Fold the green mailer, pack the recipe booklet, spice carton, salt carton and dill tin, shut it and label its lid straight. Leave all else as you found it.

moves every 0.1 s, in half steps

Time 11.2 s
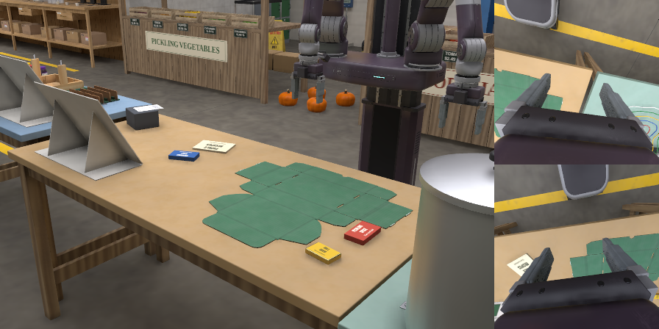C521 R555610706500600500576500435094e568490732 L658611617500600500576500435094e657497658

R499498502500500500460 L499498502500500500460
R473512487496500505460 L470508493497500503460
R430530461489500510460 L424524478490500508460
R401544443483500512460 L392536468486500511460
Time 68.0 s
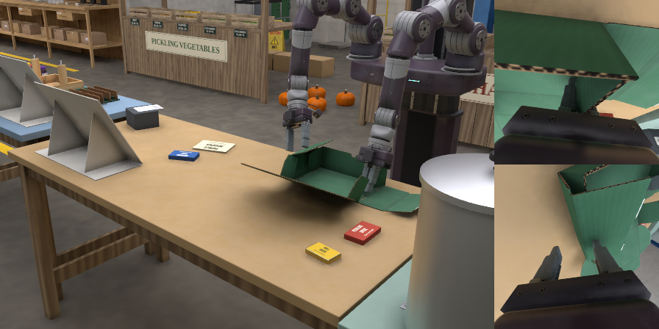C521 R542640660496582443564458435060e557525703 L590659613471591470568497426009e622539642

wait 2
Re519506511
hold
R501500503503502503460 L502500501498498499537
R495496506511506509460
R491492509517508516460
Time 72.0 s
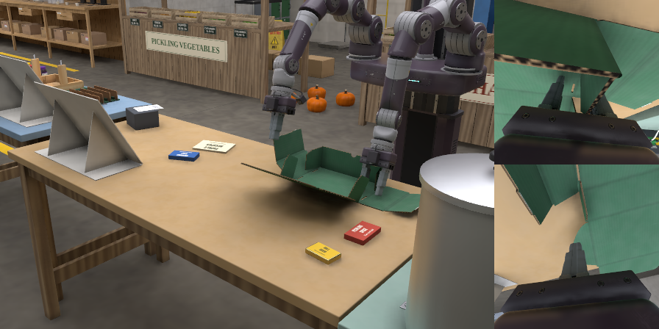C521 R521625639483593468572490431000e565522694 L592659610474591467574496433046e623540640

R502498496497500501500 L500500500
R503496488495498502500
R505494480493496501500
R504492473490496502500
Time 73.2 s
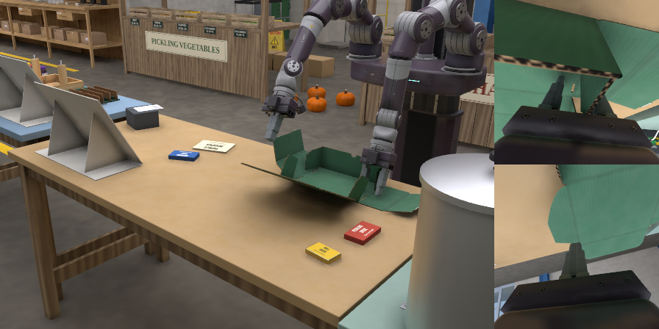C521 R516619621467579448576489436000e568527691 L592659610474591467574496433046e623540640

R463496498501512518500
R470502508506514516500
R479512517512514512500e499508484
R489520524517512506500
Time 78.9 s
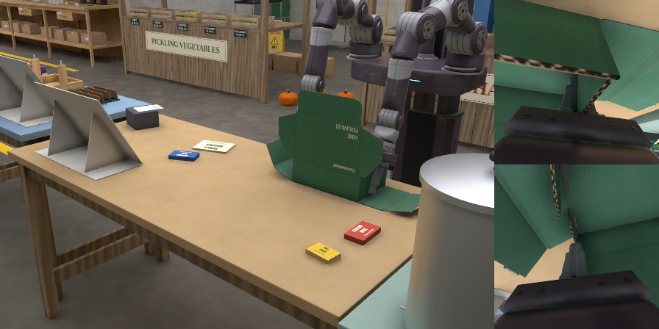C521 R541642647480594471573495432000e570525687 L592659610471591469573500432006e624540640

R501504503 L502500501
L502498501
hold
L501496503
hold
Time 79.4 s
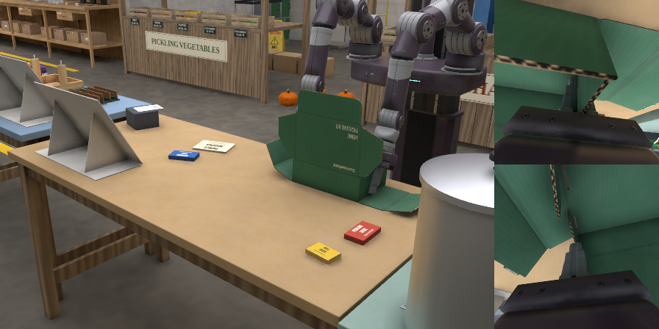C521 R541642647480594471573495432000e570525687 L592659610471590469573500432006e624540640

hold
L501502503
L501506503
L503508503
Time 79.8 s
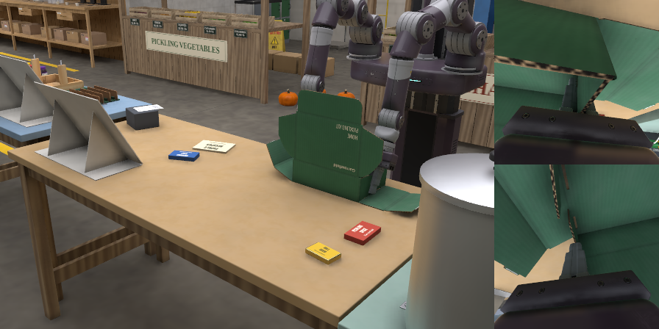C521 R541642647480594471573495432000e570525687 L592659610471590469573500432006e624540640

L505512504
R500494500
R500484500
R500482500
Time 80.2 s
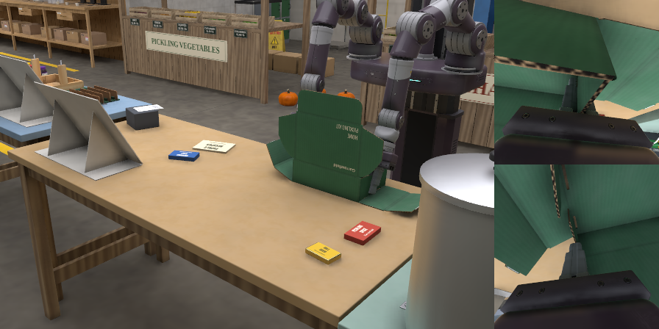C521 R541641647480594472573495432000e571524688 L592659610471590469573500432006e624540640

hold
hold
hold
hold
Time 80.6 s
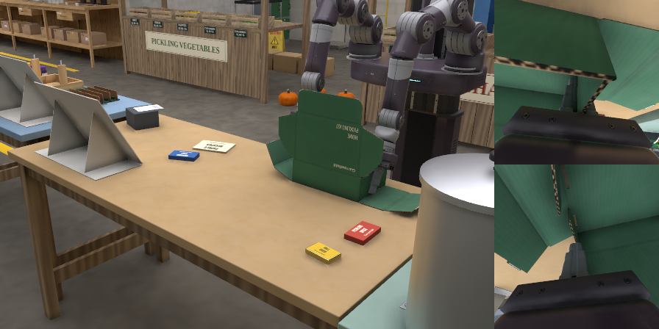C521 R541640647480594472573495432000e571523688 L592659610471590469573500432006e624540640

R500500500
R501500498
hold
hold
hold
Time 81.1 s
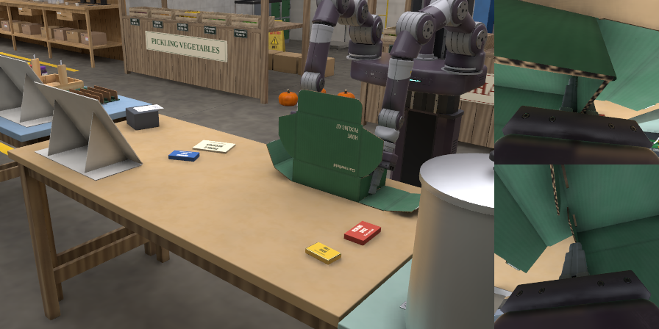C521 R541640647480594472573495432000e571523688 L592659610471590469573500432006e624540640

R501484512487500509540
R503468523476502520540
R495456540477504520540
R481450555484504515524
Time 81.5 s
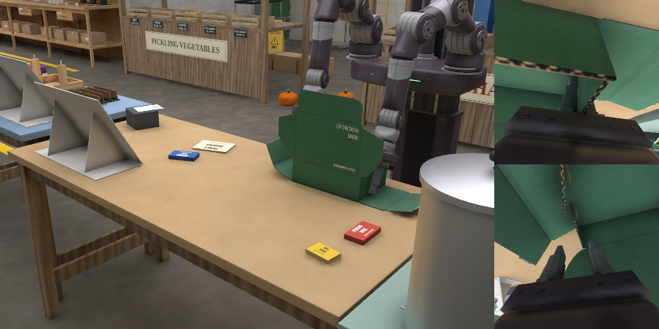C521 R541634652470587460573494432045e571518691 L592659610471590469573500432006e624540640

R459452574489500499500
R439460584489498486500
R425484586487496476500
R418508581485498471500
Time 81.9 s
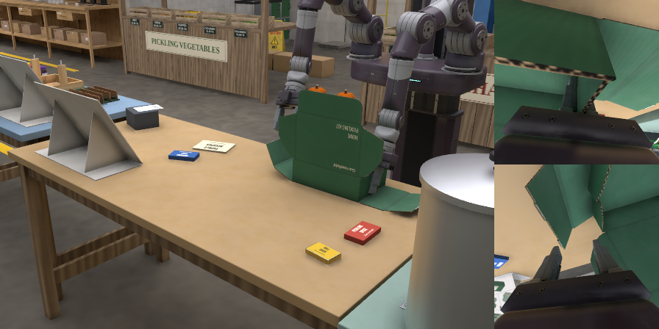C521 R530626668477584452573482434060e559511708 L592659610471590469573500432006e624540640

R417524579482498467500
R427536572482498467500
R465568543488496473500
R507596503493496481500
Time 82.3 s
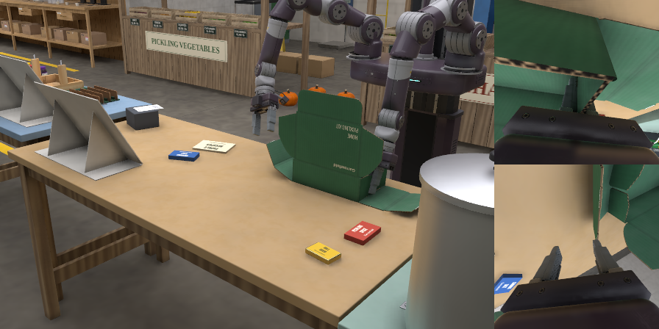C521 R515636682497581442567458439060e542525724 L592659611471590469573500432006e624540640

R540596466496498489500
R560574446498500495500
R566544442
R565520444
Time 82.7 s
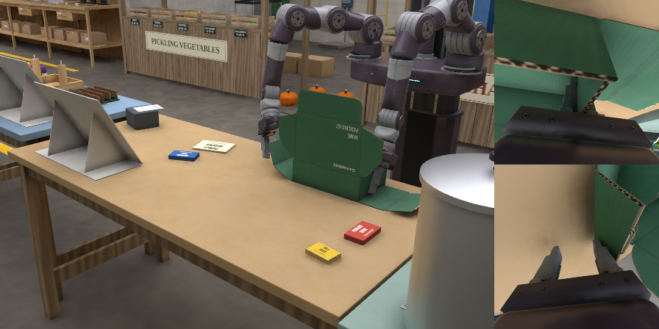C521 R525652673503580440565453440060e542539716 L592659611471590468573500432006e624540640

R556496451
R549478461
R543466465
R545470465
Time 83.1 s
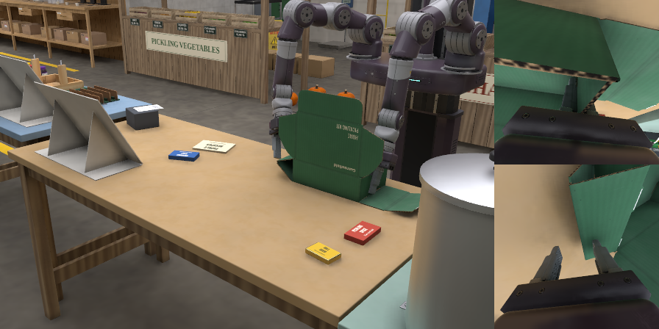C521 R533647665502580439564453440060e547534709 L592659611471590468573500432007e624540640

R545472464 L504512502
R544472463
R544478463505498503500
R544486461508498506500
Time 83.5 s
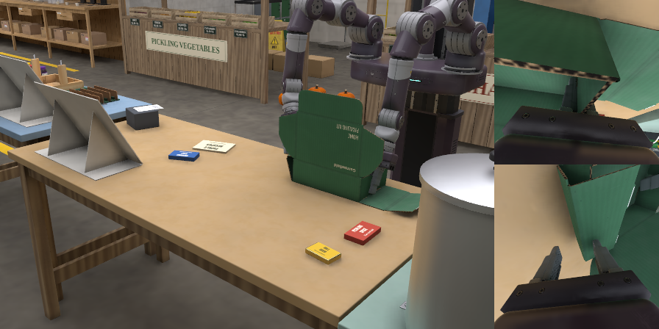C521 R542642658502580441565454439060e554528702 L592659611471590468573500432006e624540640

R544492461512498512500
R541496464515498516500
R528498478510498511500
hold
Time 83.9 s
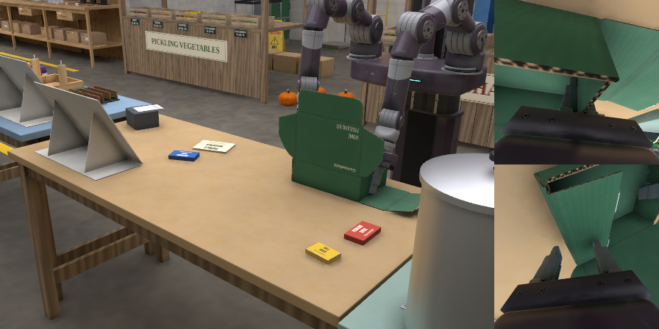C521 R549641651495585447569465437060e564525693 L592659611471590468573500432006e624540640

R503500499502500501500
hold
hold
R503504499506500516478
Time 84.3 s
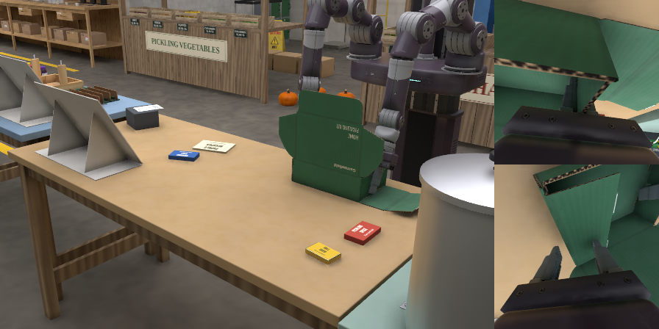C521 R550641651494585448569466436060e564524693 L592659611471590468573500432006e624540640

R506512501513502530500
R510524502513500534500
R509538504513500534500
R507548508511502534500
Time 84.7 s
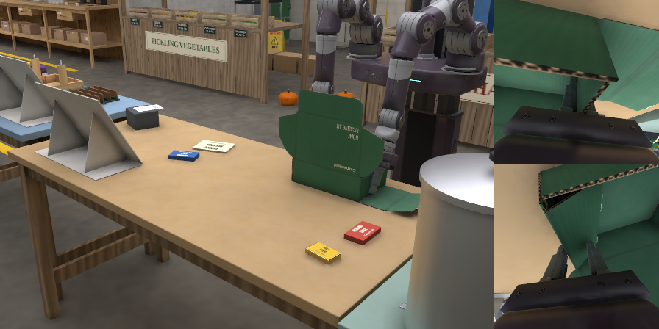C521 R551644650477586454574484435038e572528686 L592659611471590468573500432006e624540640

R506550511509504533500
R505534509505502522500
R502514505503500508497
R501502503
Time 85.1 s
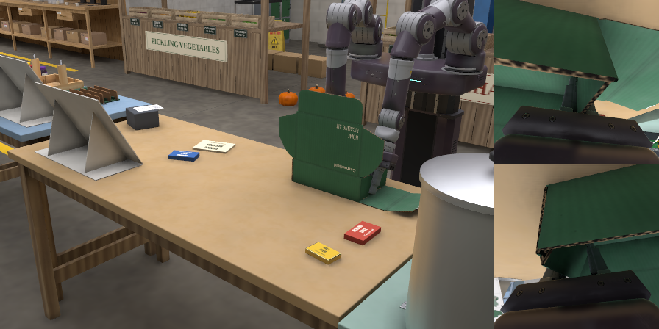C521 R551652652461582458574501433037e577536681 L592659611471590468573500432006e624540640

hold
hold
hold
R496504509500500500490
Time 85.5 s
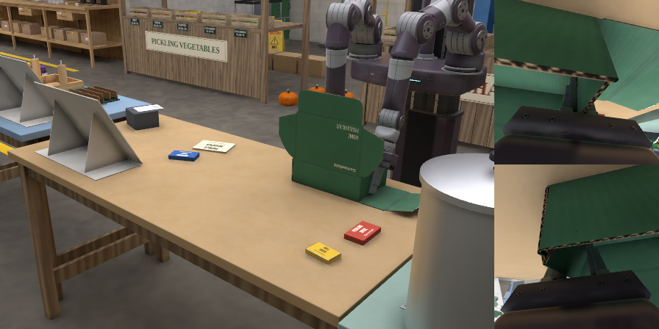C521 R551652652461582458574501433031e577536681 L592659611471590469573500432006e624540640

R491508516500500500490
R492510512502502501490
R496506509502502501473
hold
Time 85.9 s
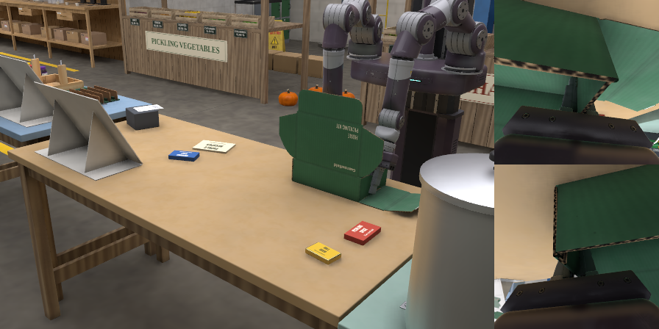C521 R550653654461582457574500433015e575537682 L592659611471590469573500432006e624540640

hold
hold
hold
hold
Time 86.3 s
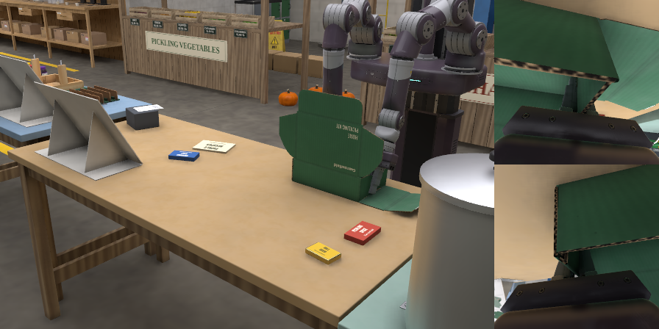C521 R550653654461582458574501432014e575537682 L592659611471590469573500432006e624540640

R503508499502498501509
R503514499
R500520500
R500524500502500501509
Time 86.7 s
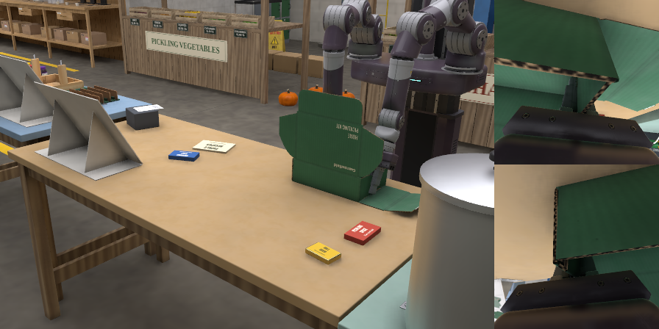C521 R550654654461582458574501433016e575538682 L592659611471590468573500432006e624540640

R502524501
R500526500
R500526500
R499528497498498504500
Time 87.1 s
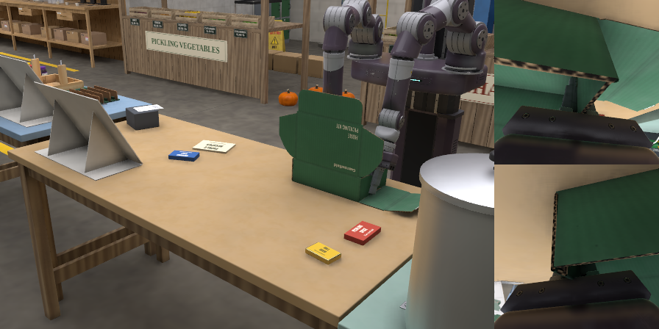C521 R550656654462583460574501432017e575539682 L592659611471590468573500432006e624540640

R499530497498498504509
R498532499
hold
hold
hold
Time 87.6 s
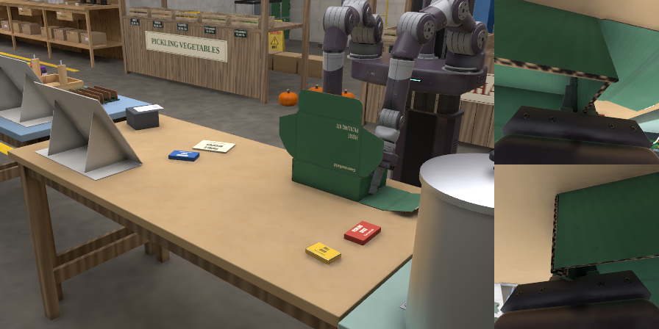C521 R550656654463584461574501433017e575539682 L592659611471590468573500432006e624540640

R497516497494498508506 L503512503498500499515
R497508497
R496504498
hold
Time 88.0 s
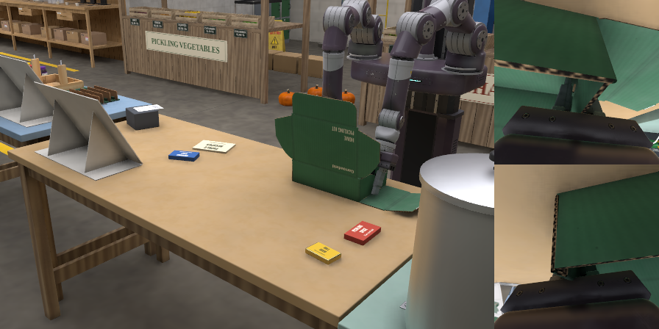C521 R550656654463584461574502433017e575539682 L593659611472591468573499432021e624540640

R497506497
L501510503499500502500
R497512497
R497518497
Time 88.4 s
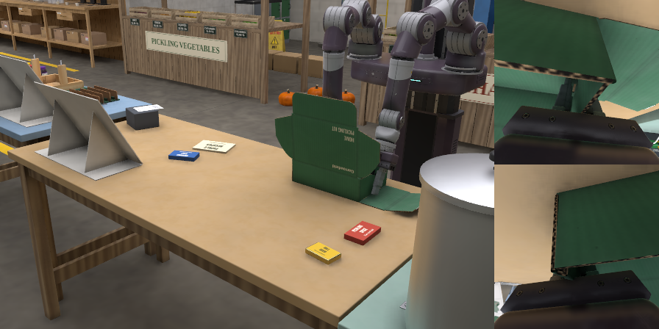C521 R550656654462584461574502433016e575539682 L593659611471590469573500432021e624540640

R497524497
R496528498
R496530498
hold
hold
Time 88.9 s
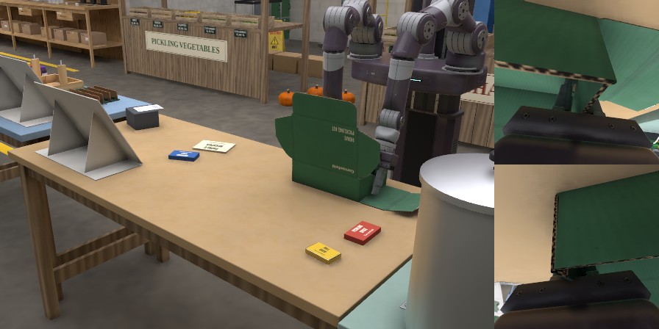C521 R550656654462584460574502433016e575539682 L593659611471590468573500432021e624541640

R496502498500500500500 L496502498500500500500
hold
R497502497
R502504501498500504506
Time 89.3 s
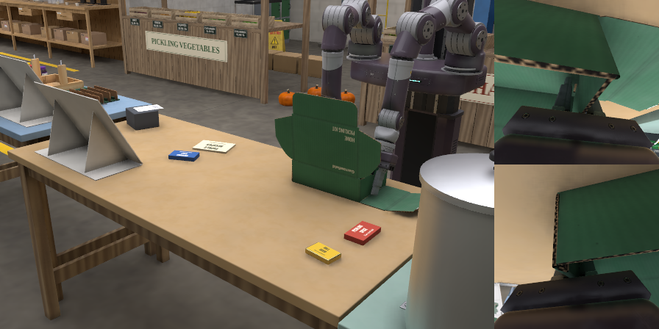C521 R550656654463585461574501433014e575538682 L592659610471591469573500432021e624540640

hold
R502508501498500504509 L502502501
R502512501496500505497
R504516502496500505509
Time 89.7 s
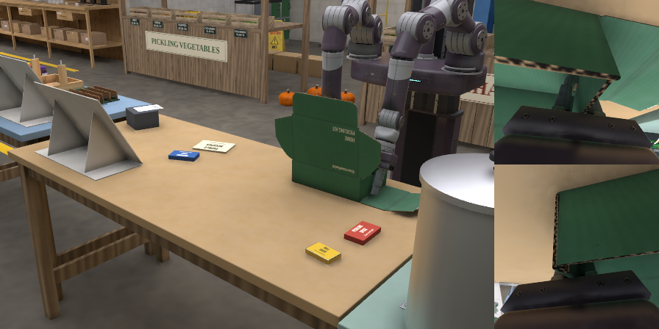C521 R549656654463584460574501433014e575539682 L592659610471591469573500432021e624540639

R503522503495500506500
R503526503
R503530503494500508509
R503530503493500510500
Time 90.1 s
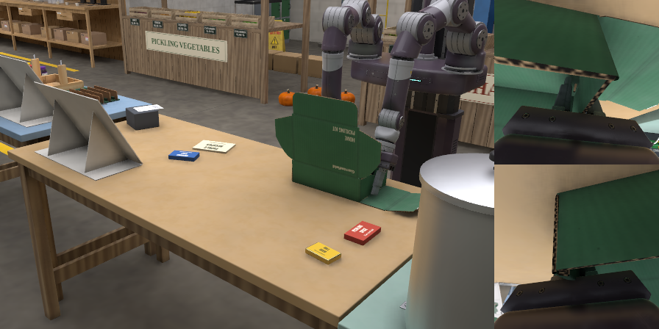C521 R549656654463584460574501433015e574539682 L592659610471591469573500432021e624540639

R503530503
hold
R500500500500500500500 L500500500500500500500
hold
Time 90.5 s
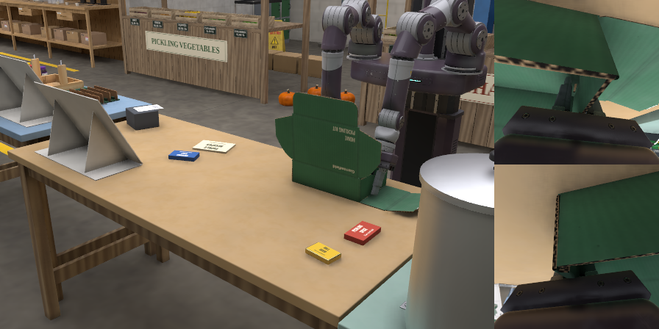C521 R549656653464585461574501433015e575539682 L592659610472591469573500432021e624540639

R497500497
hold
hold
R501506503497500503490 L507454499498496514538
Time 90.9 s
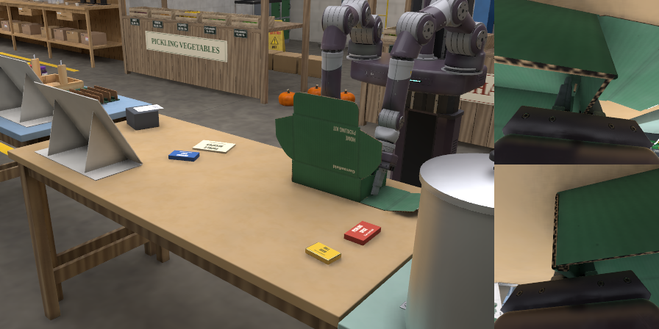C521 R549656653463584460574501433014e575538682 L592658610471590469573500432021e624540639

R501510503495498506500 L514408498497492530500
R501512503494498508500 L522392495494494528500
R502516501494498508500 L534402485490496517500
L558438456495498506500
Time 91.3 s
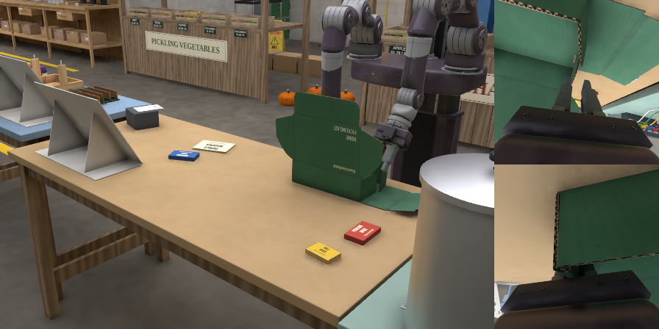C521 R549656653463584459575501434013e574539682 L599637608457582463575510435026e634524640

L579476429503500499500
R501516503 L590504416506500496500
L587520417509500495500
L566554438521502498500
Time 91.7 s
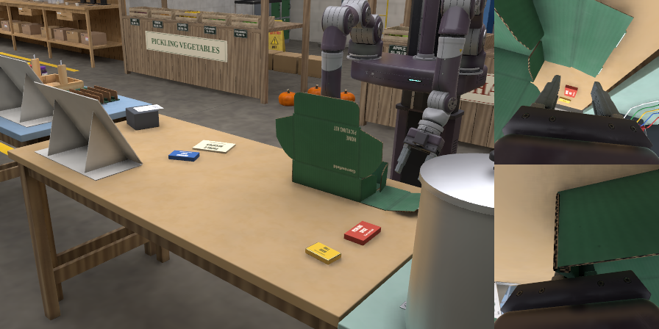C521 R549656653463584459575501434013e574539682 L617639590458585469575513435059e648522627

L542586462532504502500
L518584484529502509500
L501560503521500516500
L485520517518500519500
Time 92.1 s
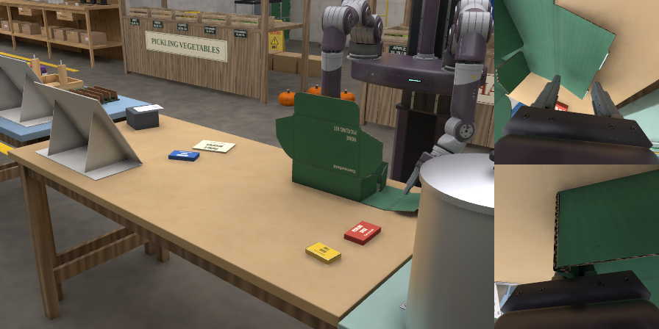C521 R549656653463584459576501434013e574539683 L620655588451586487571532438059e654537613

L477486522516500518500
L474464523514500517500
L471456530515500516500
L457458542510500511500
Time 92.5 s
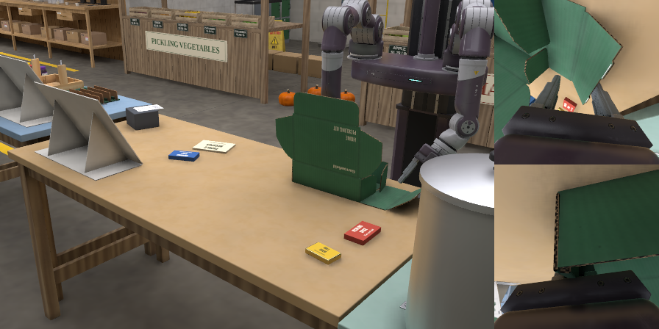C521 R549656653463583459575501434013e574539683 L615647592442581495568545442060e656534612

L447462544
R501516503 L445458547
L444454549
L443450551
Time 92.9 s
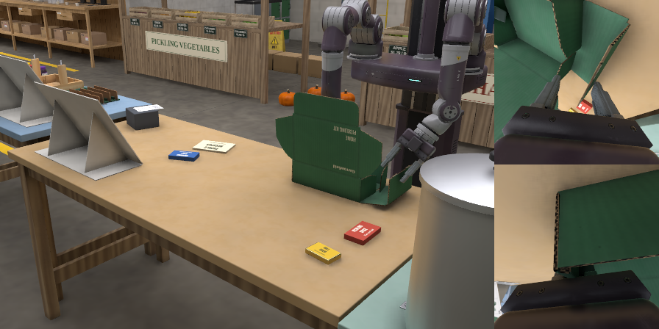C521 R549656653463583459575501434013e574539682 L604638602441580495567546442060e648526619

L441452552
L440458554
L437466555
R501516503495500506500 L437480555
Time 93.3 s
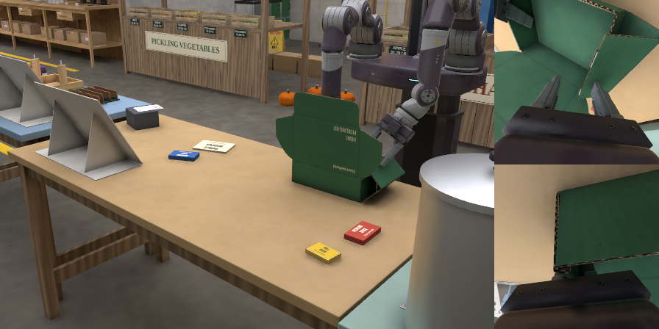C521 R549656653463583459575501434013e574539682 L591630613441580495567546442060e639518629

L448490546
L495486506
L546476462
L573478437
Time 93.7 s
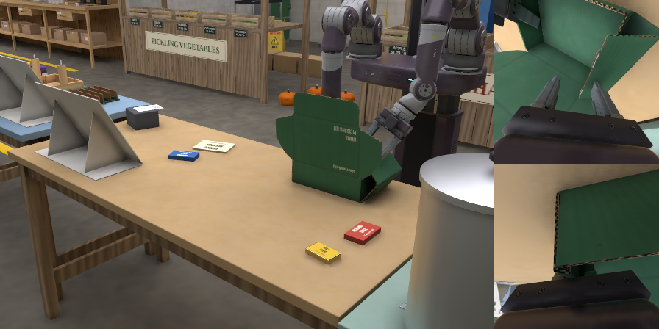C521 R549656653463583459575501434013e574539682 L593626612440580496567547442059e639515631

L577488432
L578496430
L578498430
L578500430
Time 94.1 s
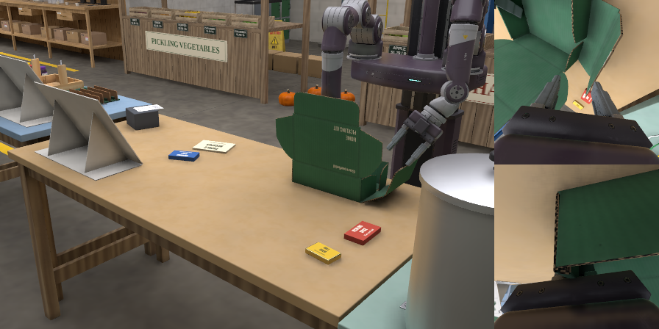C521 R549656653463583459575501434013e574539682 L610625597440580496566547442059e652514621

L574502435
L548502458
hold
hold
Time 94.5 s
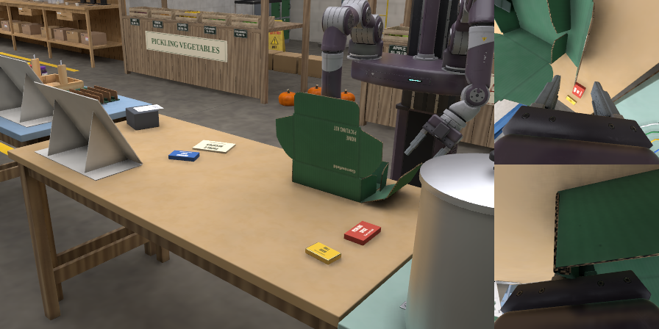C521 R549656653463583458575501434013e574539682 L618626589440580496566547442059e661516616

L501498503
L505504498
L525540479497500497500
L543578465495500496500
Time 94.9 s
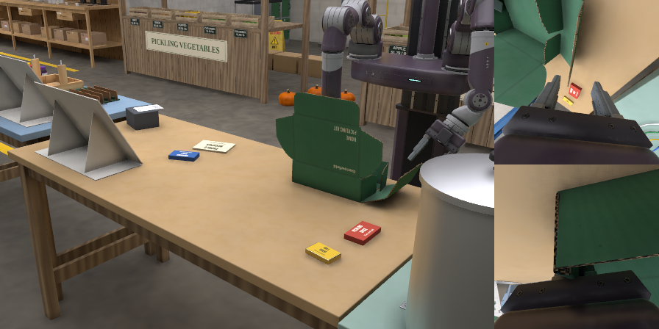C521 R549656653462583458575501434013e574539682 L622632587441581495567545441059e662518614

L521602483500500500500
L486606516503498503500
L454582543
L438548557
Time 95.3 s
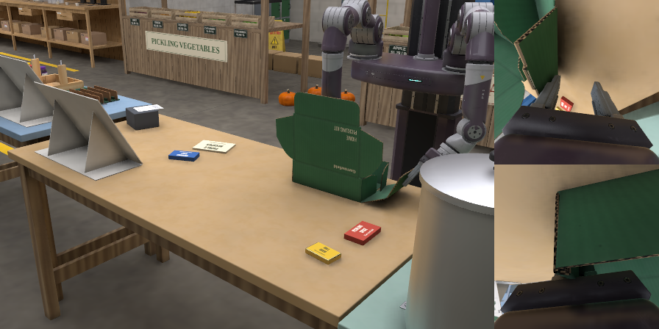C521 R549656653463583458575501434013e574539682 L617651590440580496567547442059e659537609

L438508557
L444480554
L448462551
L447462553
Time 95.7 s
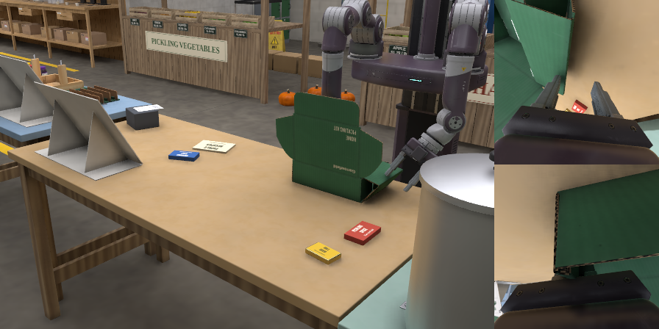C521 R549656653462583459575501434013e574540682 L606644599439579495567547443059e649532615

L444472554498502495500
L444480554495502491500
L446488550489502486500
L453494544484502482500
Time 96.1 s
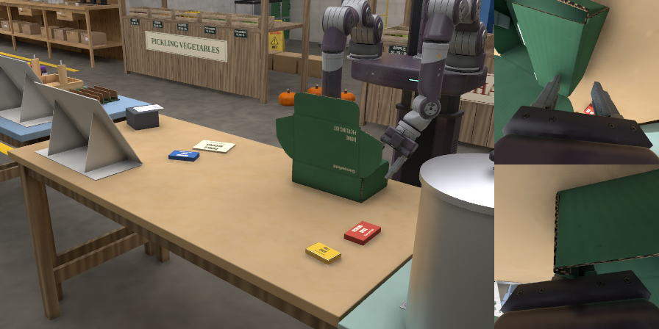C521 R549656653462583459575501434013e574539682 L595640610445583490570539440059e638526626

L471500530489502486500
L488500512
hold
hold
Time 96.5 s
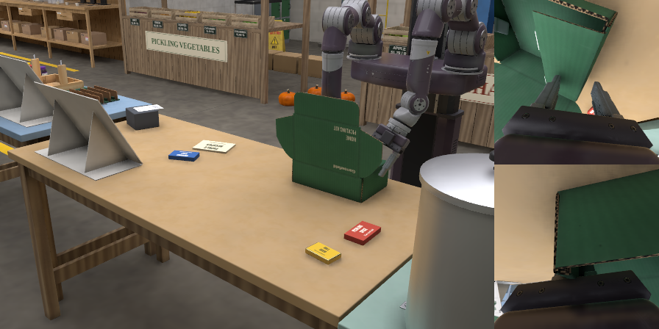C521 R549656653462583459575501434013e574539682 L592640612449585488571534438059e634524631

L497502503492500494478
L495504506481500489500
L496512509473498483500
L498520508471496482500
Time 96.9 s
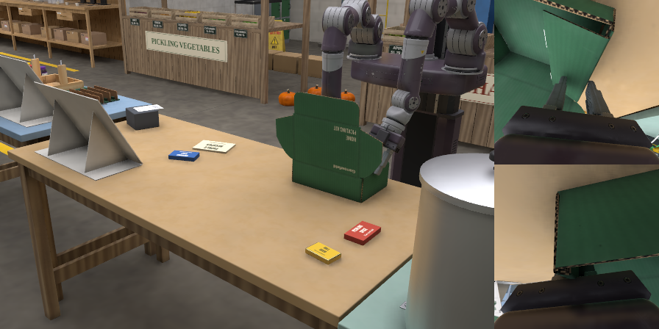C521 R549656653462583459575501434013e574539682 L591642613456586475574518435038e630525637

L503530508474498486500
L505538509476502491500
L506544507477502492500
L508544506479500493500
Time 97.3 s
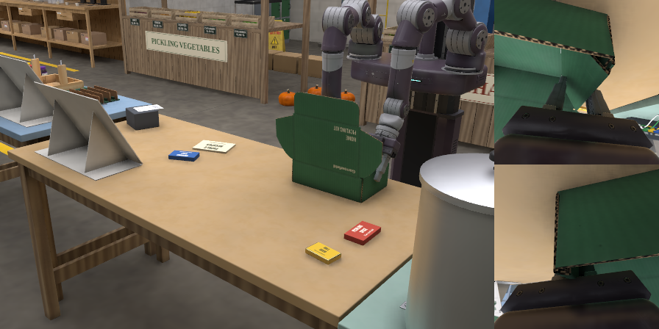C521 R549656653462583458575501434013e574539682 L592649614462583460575501433038e624532643

L506530505486498496500
hold
hold
hold
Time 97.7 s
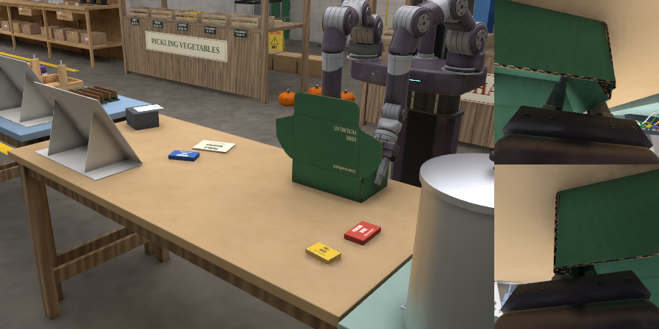C521 R549656653462583458575501434013e574539682 L593652614463582456575498434038e622536645

L508506497500500500490
L514510493500500500490
L511508494500500500465
L508504497
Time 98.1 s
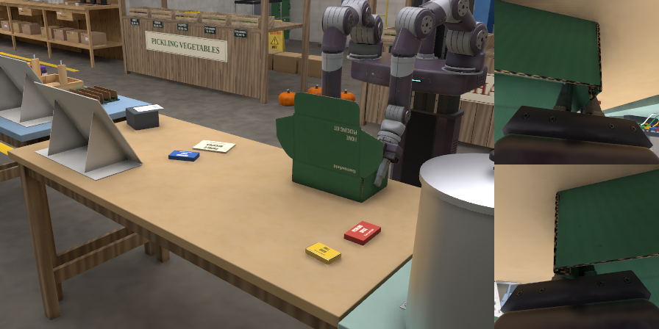C521 R549656653463583458575501434013e574539682 L595653613462582457575500434016e624537643

hold
hold
hold
hold
